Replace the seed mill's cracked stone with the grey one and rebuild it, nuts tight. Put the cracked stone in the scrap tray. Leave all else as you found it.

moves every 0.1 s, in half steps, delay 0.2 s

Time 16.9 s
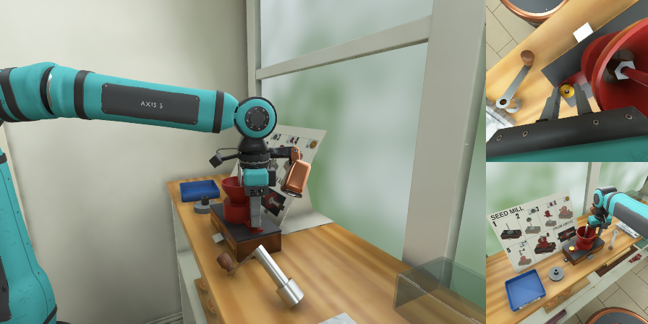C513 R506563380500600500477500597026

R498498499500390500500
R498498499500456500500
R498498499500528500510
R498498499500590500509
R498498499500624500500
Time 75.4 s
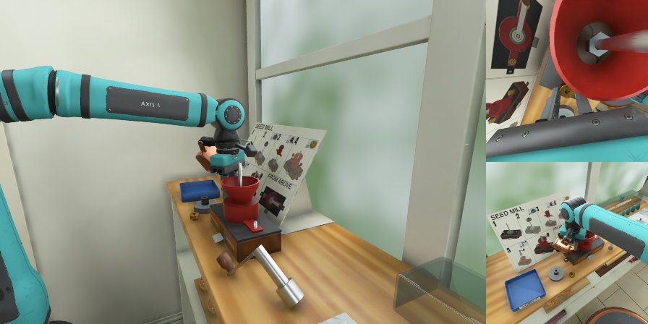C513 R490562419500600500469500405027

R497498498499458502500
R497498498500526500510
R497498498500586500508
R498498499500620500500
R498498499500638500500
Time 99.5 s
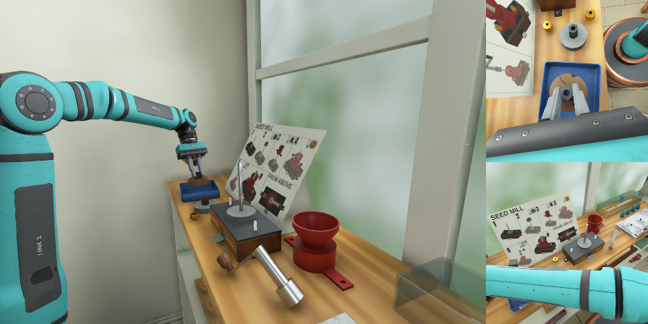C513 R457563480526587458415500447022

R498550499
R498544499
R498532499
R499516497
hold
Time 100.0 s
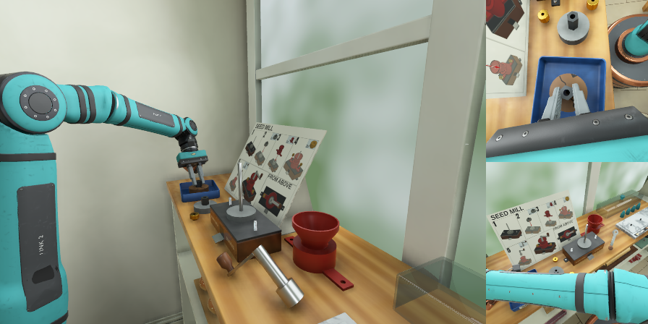C513 R457572480526587458415500447022

hold
hold
R498498499500500500524
hold
hold
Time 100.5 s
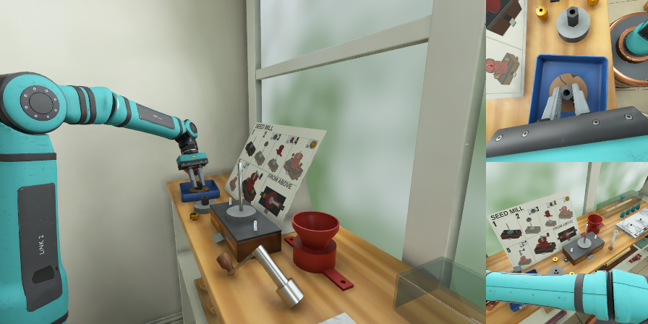C513 R457573480526587458415500447028

R499498497
R499496497
R496488502
R492476507
R488460512
R488450509500502500500
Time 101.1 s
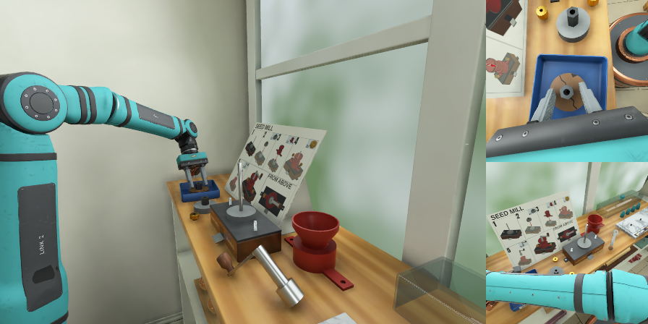C513 R457572481526587458415500447046

R496448486500504500500
R506454455500506500500
R520464417500508500500
R529476387500510500500
R537486373500510500500
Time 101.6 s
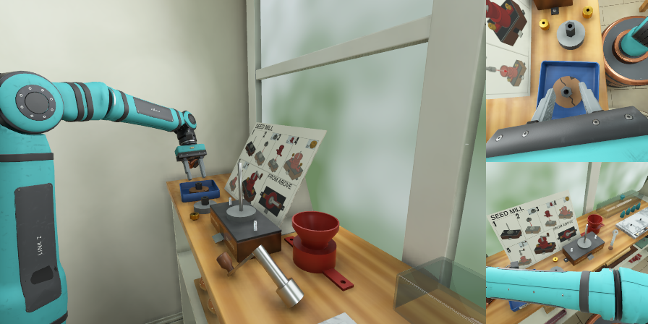C513 R457563476525587457414500449046

R539496370500510500500
R534504386500508500500
R528514405498506499500
R519518435
R511520460
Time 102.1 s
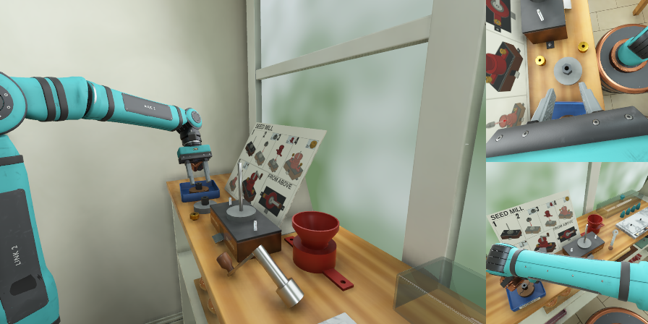C513 R464563452522587456411500455046

R507514481
hold
hold
hold
hold
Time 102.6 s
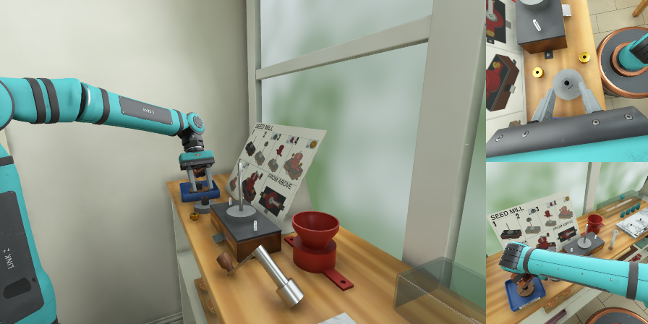C513 R466566447522586455410500456046

R500508493
R503520488
R507532481
R510540476
R509536477
R506526482501500498485
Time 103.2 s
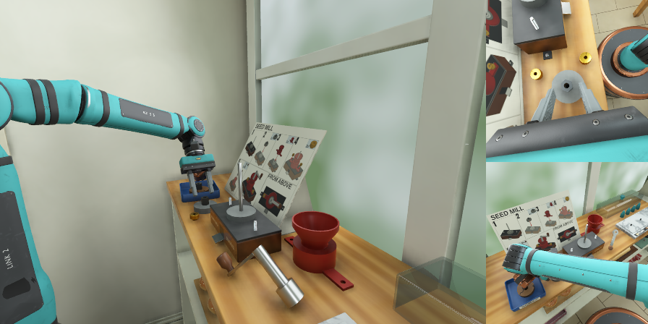C513 R467571445522586455410500456046

R502514489
hold
hold
R499498497502500501479
hold
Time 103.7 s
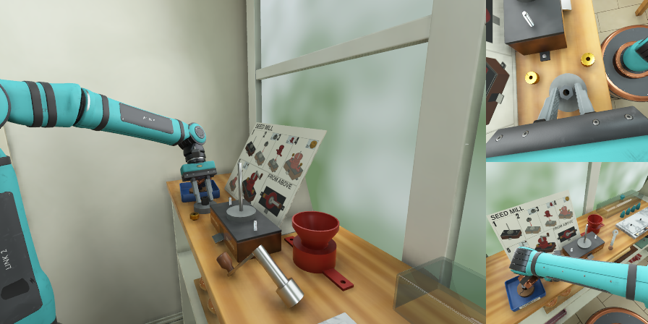C513 R468575443523586455410500456031

hold
R499498497500500500500
R499496497
R499484497
R499464497
R501428494500502500500
R504396489500504500500
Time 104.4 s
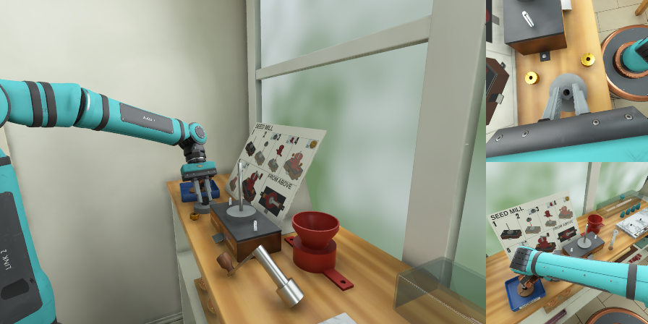C513 R468574443522587455410500456022

R513368478500508500500
R521354464500512500500
R532354445498520499500
R544362428498526499500
R554378411498532499500
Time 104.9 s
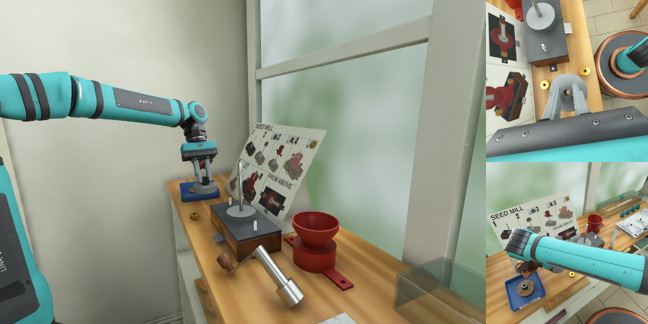C513 R471551439519587455408500460022

R564392398498538499500
R570408388498542499500
R574422381498544499500
R574436381498544499500
R571448386498542499500
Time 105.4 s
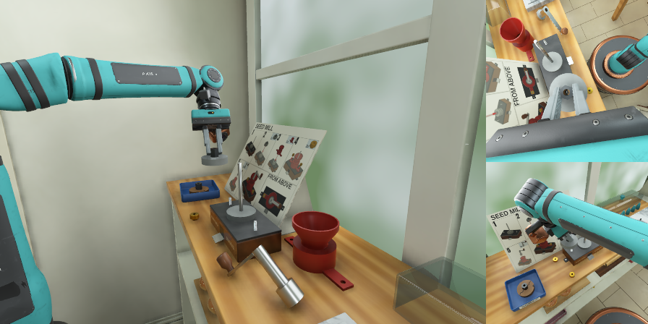C513 R483528420508587452401500484022

R562470402498536499500
R548492421498530499500
R529510450
R515520474498510499500
hold
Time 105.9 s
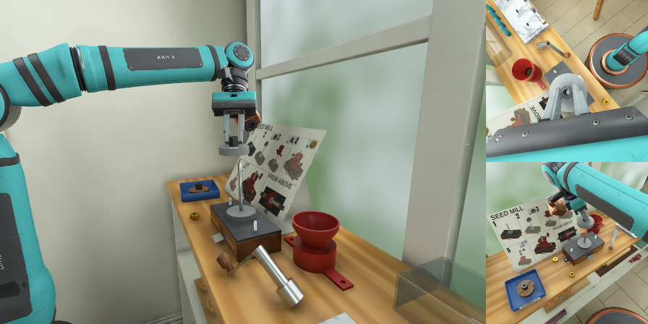C513 R496521400494587451401500511022

R501510498
hold
hold
hold
hold
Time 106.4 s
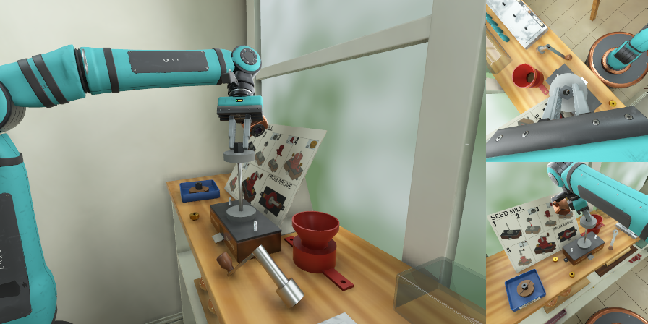C513 R497523398493587451401500513022

hold
hold
R497496501
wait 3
R500498500
R500502500499500502500
R500512500
R500526500
R498548499
R498568499
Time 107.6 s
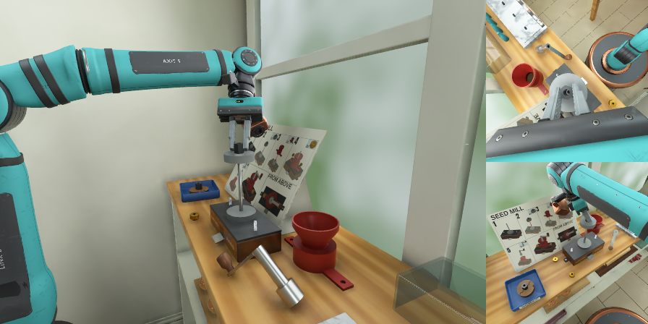C513 R498525398493587450401499513022

R498582499
R497588501
R498590499
R497588501
R498580499
